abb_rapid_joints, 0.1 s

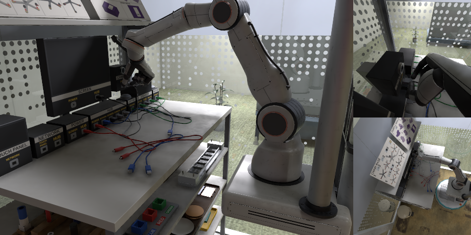R joints 12 25 84 -62 56 108, 768 -264 143, 53 -4 -85, -14 -99 -5, 3, tips 25 49 154, 25 82 157, 9 64 90, -14 61 80, -31 59 73. Torso joints 442. Base. Camera 2 884 415, 39 -87 -30, -91 -41 -1
MoveAbsJ [11.8,24.8,84.4,-61.5,56.4,108.0], vmax, fine, tool0;
g_MoveTo 2.6;
Set_thumb [24.9,49.4,154.3];
Set_index [25.5,82.4,156.6];
Set_middle [9.2,64.1,89.7];
Set_ring [-14.0,61.1,80.1];
Set_little [-30.9,59.2,72.5];
Set_torso [442.0];
Set_base [0.0,0.0,0.0];

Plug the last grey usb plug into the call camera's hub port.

MoveAbsJ [11.4,25.6,83.3,-62.1,57.8,108.5], vmax, fine, tool0;
g_MoveTo 0.0;
Set_thumb [29.9,78.4,139.3];
Set_index [31.5,55.4,139.6];
Set_middle [9.2,64.1,90.0];
Set_ring [-14.4,61.9,79.5];
Set_little [-30.2,58.9,72.9];
Set_base [0.2,0.0,0.0];
